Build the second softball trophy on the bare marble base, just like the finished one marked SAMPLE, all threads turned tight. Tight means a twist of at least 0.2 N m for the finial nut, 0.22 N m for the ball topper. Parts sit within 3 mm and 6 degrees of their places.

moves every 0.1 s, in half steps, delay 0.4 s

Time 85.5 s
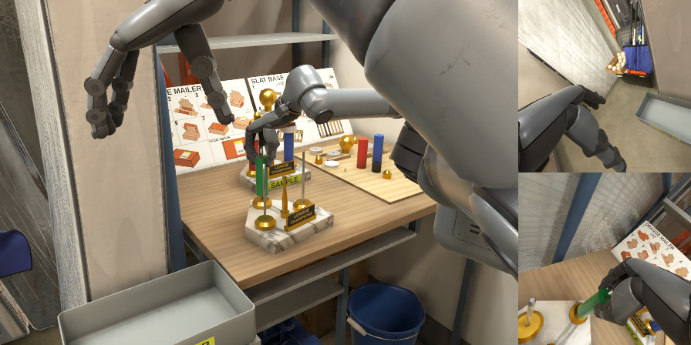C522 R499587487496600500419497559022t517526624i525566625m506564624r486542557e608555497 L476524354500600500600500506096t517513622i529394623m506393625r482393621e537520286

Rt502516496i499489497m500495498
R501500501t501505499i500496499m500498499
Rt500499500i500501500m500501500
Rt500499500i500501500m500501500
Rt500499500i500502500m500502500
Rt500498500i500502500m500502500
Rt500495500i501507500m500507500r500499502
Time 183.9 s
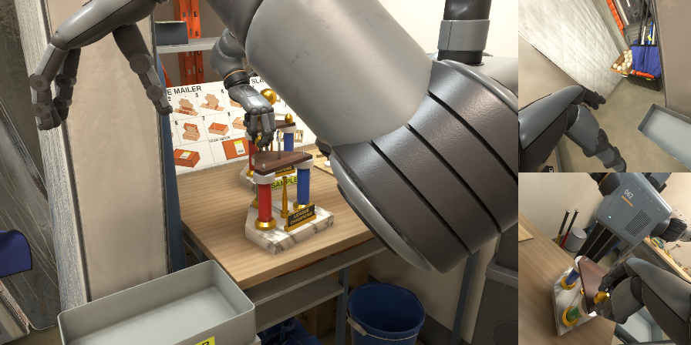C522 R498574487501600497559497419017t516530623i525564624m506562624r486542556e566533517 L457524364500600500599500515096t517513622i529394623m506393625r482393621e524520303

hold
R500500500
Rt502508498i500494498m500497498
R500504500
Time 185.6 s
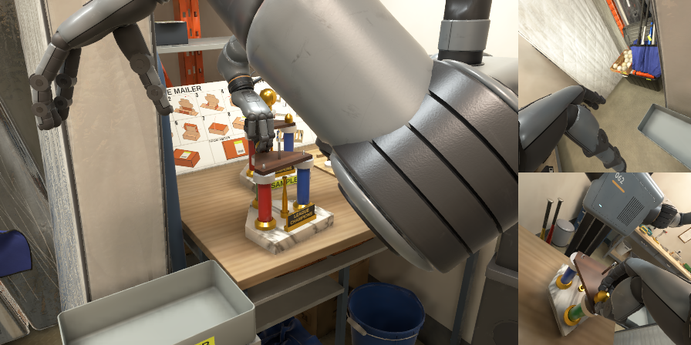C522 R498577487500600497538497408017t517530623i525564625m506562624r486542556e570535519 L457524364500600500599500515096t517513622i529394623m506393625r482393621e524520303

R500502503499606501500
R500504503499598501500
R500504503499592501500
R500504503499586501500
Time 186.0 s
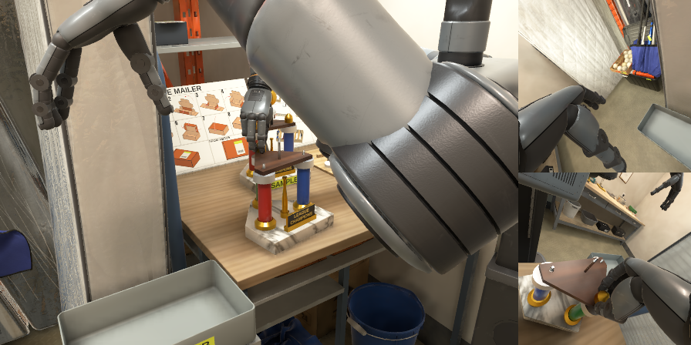C522 R498577487498600498472497404017t517530623i525564625m506562624r486542556e589532526 L457524364500600500599500515096t517513622i529394623m506393625r482393621e524520303

R500502500499586501500e523504501
R500502500500588500500e501536507
R500502500500596500500
R500502500501602501500
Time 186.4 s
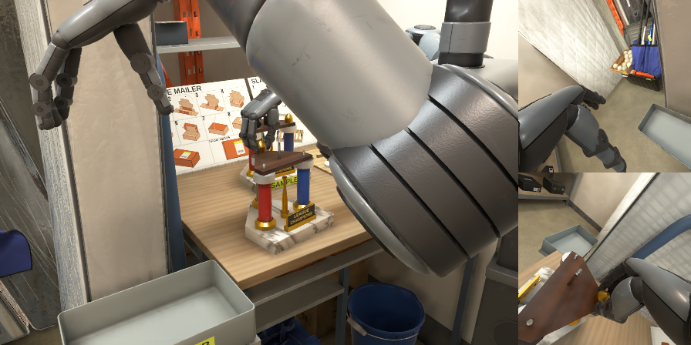C522 R499577487497600500411497455017t517530623i525564625m506562624r486542556e605525527 L458524364500600500599500515096t517513622i529394623m506393625r482393621e523521303

R500502500501608501500
R497502500500608500500
R497502500500608500500e390498481
R500502500500608500500e388478467
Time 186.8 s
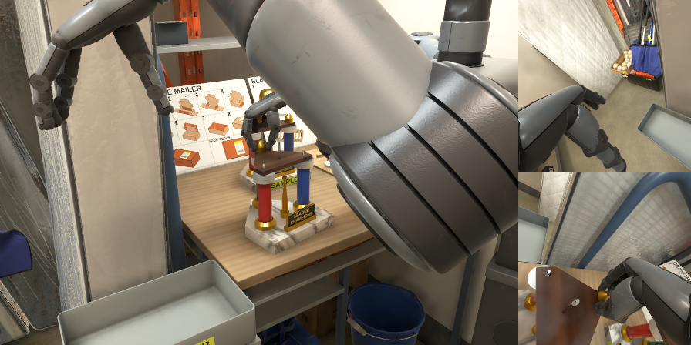C522 R499577487497600501402497521017t517530623i525564625m506562624r486542556e605529527 L457524364500600500599500515096t517513622i529394623m506393625r482393621e524520303

R500504500501608499500e397444456
R500504500501604499500e409418445
R500502500501586499500e434416446
R500502500501564499500e452432451
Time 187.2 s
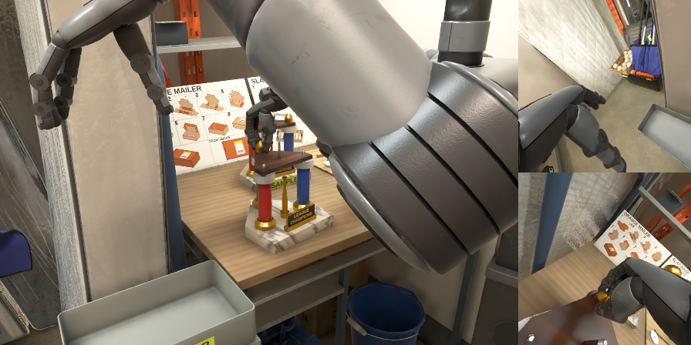C522 R499577487498600502446497584017t516530624i525564625m506562624r486542556e586531525 L457524364500600500599500515096t517513622i529394623m506393625r482393621e524520303

R501502501500536497500
Re492486488
R501502501500502500500
hold
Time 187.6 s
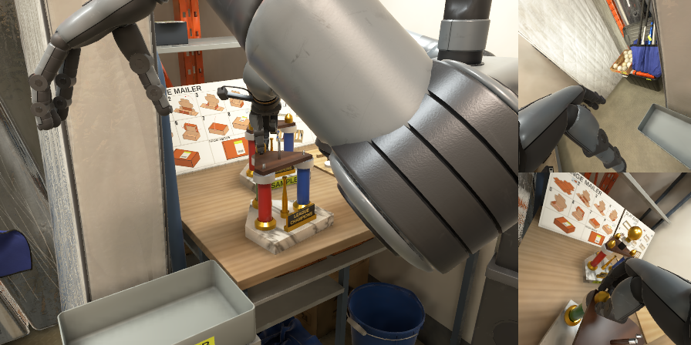C522 R498577486499600503507497600016t516530624i525564625m506562624r486542556e568516515 L457524364500600500599500515096t517513622i529394623m506393625r482393621e524520303

hold
R500500503497498500500t502509498i500494498m500497499
R498498504494494500500t501503499i500498499m500499499e510488502
R497498503496488501500t500499500i500501500m500501500
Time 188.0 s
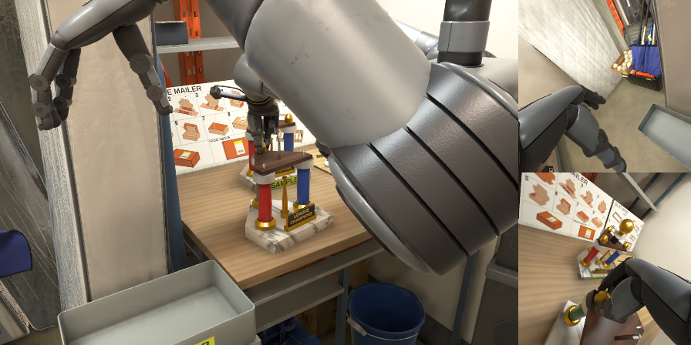C522 R498577486500600503522497597017t516530624i525564625m506562624r486542556e565511512 L457524364500600500599500515096t517513622i529394623m506393625r482393621e524520303

R497498503499478501500t500499500i500502500m500502500
R499498501500464500500t500499500i500502500m500502500
R500498500500448500500t500499500i500503500m500502500
R500500500500426500500t500496499i501506500m500505500r500499502e558494528
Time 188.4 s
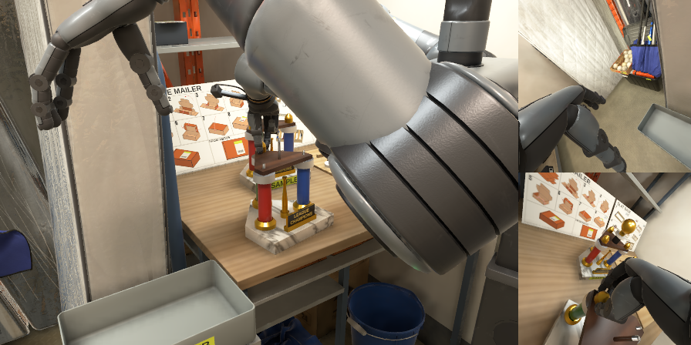C522 R498577486500600500519500598018t516528624i525564625m506562624r486542556e566510512 L457524364500600500599500515096t517513622i529394623m506393625r482393621e524520303

R501500501500408500500t500495499m500506500r500499505
R504500502500400500500i500503500r500499505
R503500500500398500500t501499500r500499506e598512532
R503500500500396500500r500499505
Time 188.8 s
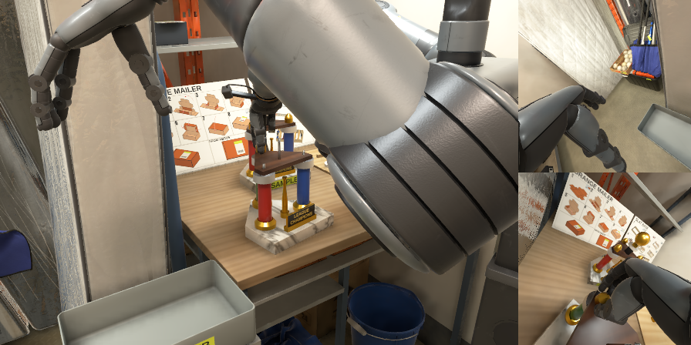C522 R498577487499600500487500599023t516526624i525567625m506565624r486542556e571510515 L457524364500600500599500515096t517513622i529394623m506393625r482393621e524520303

R501500499499396501500r500499504e593510515
R500500500499400501500r500500503
R501498501499404501500
R500498503499412501500
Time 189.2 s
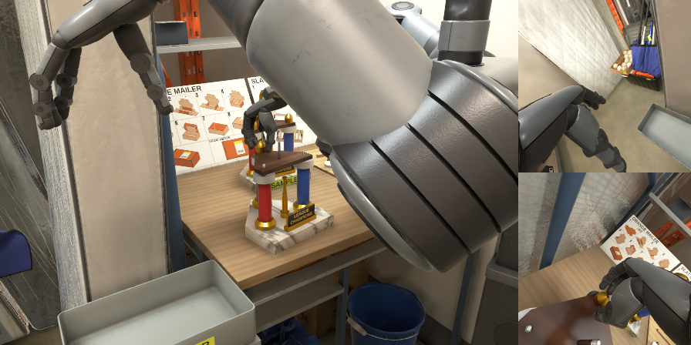C522 R498577487500600501430499571032t516522623i526571625m506571624r487541562e589511522 L457524364500600500599500515096t517513622i529394623m506393625r482393621e524520303

R500498503499420501500
R499500501500424500500
R497500500500422500500e477532510
R499500499500418500500e467562517
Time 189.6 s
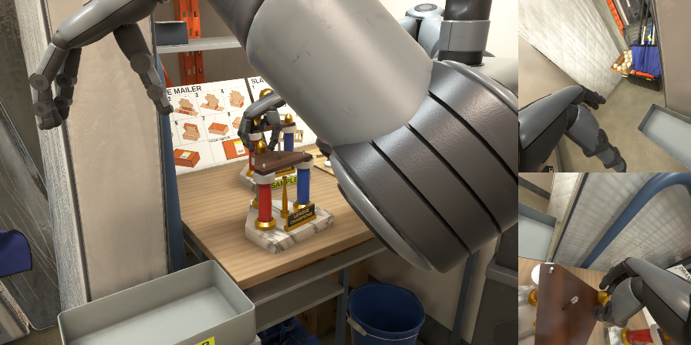C522 R499577487499600501400499496032t517523623i526571625m506571624r487540567e604512524 L457524364500600500599500515096t517513622i529394623m506393625r482393621e524520303

R501500501500412500500
R501500501500402500500
R500500500500396500500
R499500499501396499500
